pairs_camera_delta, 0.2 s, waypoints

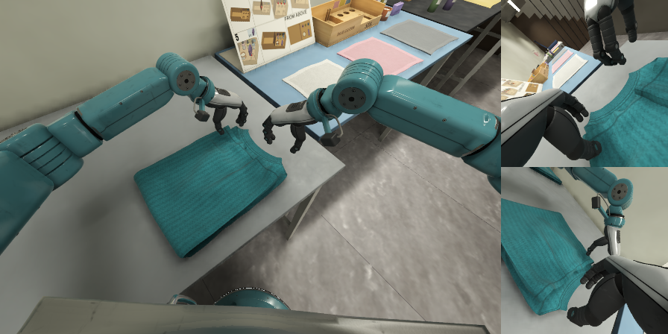R 80 -60 531, 0 56 83, -85 -44 29, 49, tips 15 15 124, 21 79 125, 4 79 125. L -57 -121 615, -1 57 82, -80 49 -34, 50, tips 15 -14 124, 21 -79 125, 4 -79 125. Base. Head 3 56. Camera 493, 0 -56 -83

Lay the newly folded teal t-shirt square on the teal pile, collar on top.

R: position x=+1 y=+5 z=-3 rotation rx=-0.2 ry=+4.5 rz=+6.6 grip=+1 thumb thumb_x=+0 thumb_y=+0 thumb_z=+0 index index_x=+0 index_y=+0 index_z=+0 middle middle_x=+0 middle_y=+0 middle_z=+0 | L: position x=+0 y=+0 z=+1 rotation rx=-0.2 ry=-0.2 rz=+0.1 grip=+1 thumb thumb_x=+0 thumb_y=+0 thumb_z=+0 index index_x=+0 index_y=+0 index_z=+0 middle middle_x=+0 middle_y=+0 middle_z=+0 | base forward=+0 left=+0 turn_left=+0.0 | head pan=+0.2 tilt=-0.1
